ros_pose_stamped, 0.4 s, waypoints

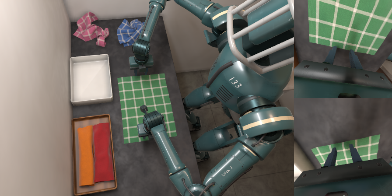R 389 -226 46, -2 1 -100, -100 -1 2, 40. L 396 108 48, -1 0 -100, -100 -1 1, 40. Camera 511 372 1063, -12 -40 -91, -99 15 6
right_pose: {position: {x: 0.3889, y: -0.2259, z: 0.0462}, orientation: {x: 0.710, y: -0.704, z: -0.009, w: 0.004}}
right_gripper: {position: 0.0399}
left_pose: {position: {x: 0.3964, y: 0.1075, z: 0.0482}, orientation: {x: 0.709, y: -0.705, z: -0.004, w: 0.004}}
left_gripper: {position: 0.0401}

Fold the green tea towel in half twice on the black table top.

right_pose: {position: {x: 0.3831, y: -0.2193, z: 0.0339}, orientation: {x: 0.710, y: -0.704, z: 0.001, w: 0.004}}
right_gripper: {position: 0.0369}
left_pose: {position: {x: 0.3915, y: 0.1013, z: 0.0356}, orientation: {x: 0.709, y: -0.705, z: -0.002, w: -0.002}}
left_gripper: {position: 0.0371}
